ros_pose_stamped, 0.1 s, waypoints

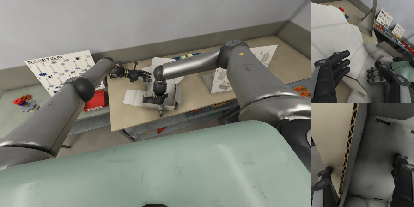R 454 -100 12, 1 1 -100, 100 3 1, 126, tips 0 -82 141, 23 81 143, 0 81 142, -23 81 142. L 633 -65 111, -14 -92 -36, -89 -5 46, 60, tips 0 40 145, 23 -38 147, 0 -38 147, -23 -38 147. Base. Head -11 62. Camera 114 -12 696, 46 -9 -88, -18 -98 0
right_pose: {position: {x: 0.4539, y: -0.1001, z: 0.0122}, orientation: {x: -0.695, y: -0.719, z: -0.006, w: 0.000}}
right_gripper: {position: 0.1261}
right_thumb: {thumb_x: 0.0000, thumb_y: -0.0821, thumb_z: 0.1407}
right_index: {index_x: 0.0230, index_y: 0.0809, index_z: 0.1428}
right_middle: {middle_x: 0.0000, middle_y: 0.0810, middle_z: 0.1423}
right_ring: {ring_x: -0.0230, ring_y: 0.0811, ring_z: 0.1422}
left_pose: {position: {x: 0.6328, y: -0.0646, z: 0.1112}, orientation: {x: 0.679, y: -0.469, z: 0.248, w: 0.507}}
left_gripper: {position: 0.0604}
left_thumb: {thumb_x: 0.0000, thumb_y: 0.0402, thumb_z: 0.1448}
left_index: {index_x: 0.0230, index_y: -0.0383, index_z: 0.1467}
left_middle: {middle_x: 0.0000, middle_y: -0.0379, middle_z: 0.1468}
left_ring: {ring_x: -0.0230, ring_y: -0.0379, ring_z: 0.1467}
base: {forward: 0.0000, left: 0.0000, turn_left: 0.000}
head: {pan: -0.185, tilt: 1.080}

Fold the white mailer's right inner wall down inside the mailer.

right_pose: {position: {x: 0.4503, y: -0.1022, z: -0.0009}, orientation: {x: -0.688, y: -0.724, z: 0.028, w: 0.027}}
right_thumb: {thumb_x: 0.0000, thumb_y: -0.0791, thumb_z: 0.1427}
right_index: {index_x: 0.0230, index_y: 0.0769, index_z: 0.1448}
right_middle: {middle_x: 0.0000, middle_y: 0.0790, middle_z: 0.1433}
right_ring: {ring_x: -0.0230, ring_y: 0.0791, ring_z: 0.1432}
left_pose: {position: {x: 0.6404, y: -0.0678, z: 0.0981}, orientation: {x: 0.711, y: -0.444, z: 0.231, w: 0.494}}
left_gripper: {position: 0.0608}
left_thumb: {thumb_x: 0.0000, thumb_y: 0.0398, thumb_z: 0.1448}
left_index: {index_x: 0.0230, index_y: -0.0389, index_z: 0.1464}
left_middle: {middle_x: 0.0000, middle_y: -0.0382, middle_z: 0.1469}
left_ring: {ring_x: -0.0230, ring_y: -0.0369, ring_z: 0.1467}
base: {forward: -0.0004, left: -0.0002, turn_left: -0.001}
head: {pan: -0.194, tilt: 1.074}
